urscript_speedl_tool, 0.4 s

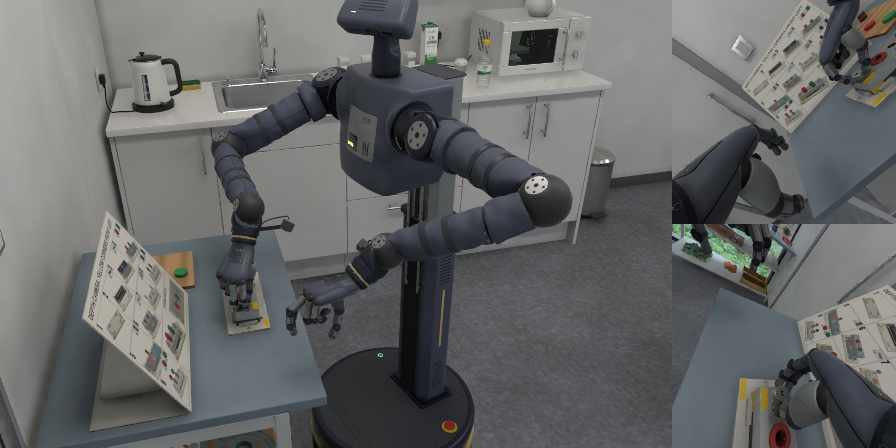R -229 834 1166, 0 100 0, -26 0 -97, 15, tips 14 31 124, 24 61 125, 6 60 125, -10 40 58, -21 40 53. L -62 775 983, -25 94 -25, 95 29 13, 66, tips 15 -6 125, 24 -87 125, 7 -87 125, -10 -40 66, -21 -39 59. Base. Camera 897, -1 48 88, 100 2 0

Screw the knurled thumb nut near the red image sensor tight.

speedl(in_tool([-0.001, 0.002, 0.000, 0.00, 0.00, 1.85]), a=5) # right
rq_move(254) # right
set_thumb([0.000, 0.000, 0.000]) # right
set_index([0.000, 0.000, 0.000]) # right
set_middle([0.000, 0.000, 0.000]) # right
set_ring([0.000, 0.000, 0.000]) # right
set_little([0.000, 0.000, 0.000]) # right
speedl(in_tool([0.000, 0.000, 0.000, 0.00, 0.00, 0.00]), a=5) # left
rq_move(80) # left
set_thumb([0.000, 0.000, 0.000]) # left
set_index([0.000, 0.000, 0.000]) # left
set_middle([0.000, 0.000, 0.000]) # left
set_ring([0.000, 0.000, 0.000]) # left
set_little([0.000, 0.000, 0.000]) # left
set_base([0.000, 0.000, 0.000])
